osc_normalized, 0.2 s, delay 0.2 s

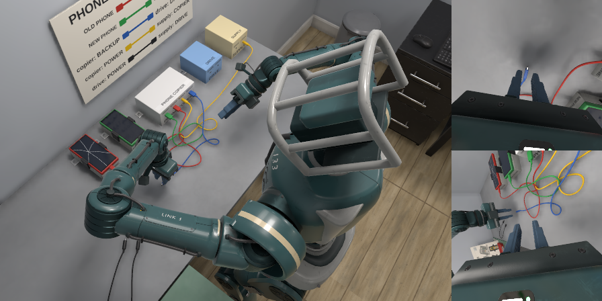R 388 -125 163, 32 67 -67, 1 -71 -71, 24. L 438 132 53, -1 0 -100, 100 6 -1, 21. Base. Camera -4 475 1122, 27 -44 -85, -80 -60 5

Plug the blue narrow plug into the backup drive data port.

[0.000, 0.000, 0.000, 0.000, 0.000, 0.000, 0.56, 0.000, 0.000, -0.081, 0.000, 0.000, 0.000, 0.63, 0.000, 0.000, 0.000]
